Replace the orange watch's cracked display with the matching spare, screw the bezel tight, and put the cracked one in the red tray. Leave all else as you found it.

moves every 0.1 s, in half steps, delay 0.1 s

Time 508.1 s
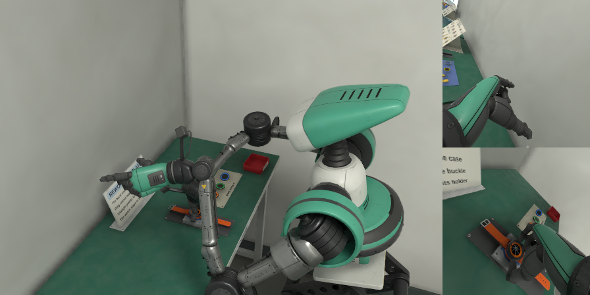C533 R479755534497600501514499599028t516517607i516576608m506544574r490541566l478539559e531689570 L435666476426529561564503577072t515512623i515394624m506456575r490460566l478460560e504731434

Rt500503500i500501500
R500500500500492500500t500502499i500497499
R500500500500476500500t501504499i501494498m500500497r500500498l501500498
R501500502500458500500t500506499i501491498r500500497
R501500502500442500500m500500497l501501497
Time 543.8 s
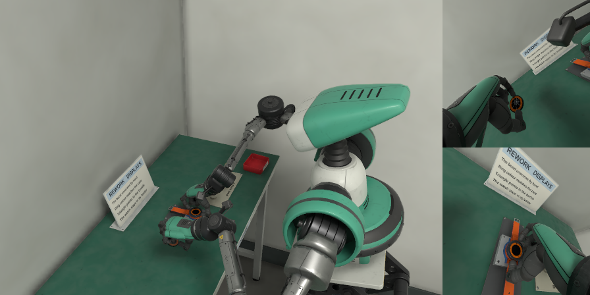C533 R479755535500600499412501548032t516515608i516579609m506544568r490541561l479540555e546684593 L463733479466593515585537464021t516478607i517430608m506455563r490457556l478458550e523712381

R499498503500398504500m500499504l501498503
R499500503499404503500r500500502e540480529
R498500501499412503500r500500502
R494496502497424503500l500501501
R494496502499432503500r500500502
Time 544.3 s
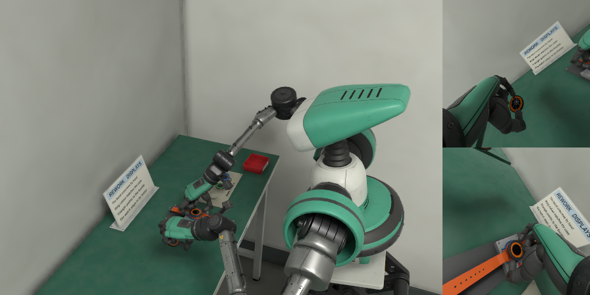C533 R479756535500600500407500463031t516515608i516579609m506544574r490541564l479538558e558680602 L463733479466593514586537464021t516478607i517430608m506455563r490457556l478458550e523712381

R496498502499434503500r500499501l500501501
R497500499499432503500r500499501e495550498
R500500500499434503500l500500501
R500502500500446500500
R499502498500462500500
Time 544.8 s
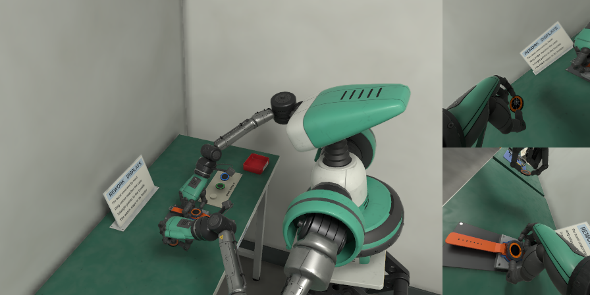C533 R478755535499600498444498417031t516515608i516579609m506544574r490540566l479539559e558687602 L463733479466593514586537464021t516478607i517430608m506455563r490457556l478458550e523712381

R499500498500480500500
hold
hold
hold
Rt500503498i500496499
R503502501503502501500t500504498i500495499
